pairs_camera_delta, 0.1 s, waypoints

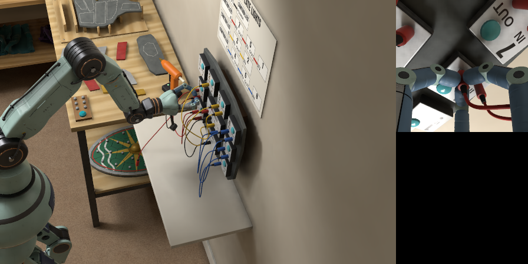R -2 -129 1970, 91 -21 35, -40 -50 76, 7, tips 0 -11 131, 11 4 132, -11 6 133. Base. Camera 2425, 5 -67 -74

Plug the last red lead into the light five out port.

position x=+13 y=-2 z=+2 rotation rx=-0.1 ry=-0.5 rz=+0.9 grip=-7 thumb thumb_x=+0 thumb_y=+14 thumb_z=-11 index index_x=-22 index_y=-10 index_z=-19 middle middle_x=+22 middle_y=-12 middle_z=-19 | base forward=+0 left=+0 turn_left=+0.0
